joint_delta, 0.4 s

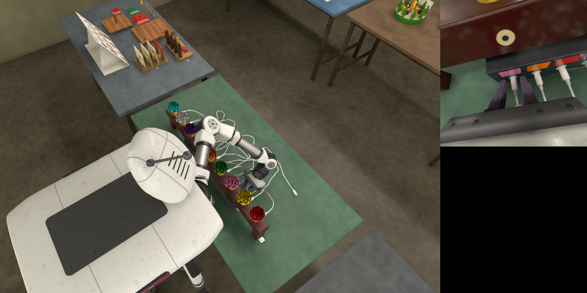R joints -52 100 124 107 57 88 141, 534 60 842, -71 2 -70, 3 100 0, 29. Torso joints 681. Base. Camera 65 -448 2248, 32 47 -82, 81 -58 -2

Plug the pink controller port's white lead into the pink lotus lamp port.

R502515469465466523496501 B500500500
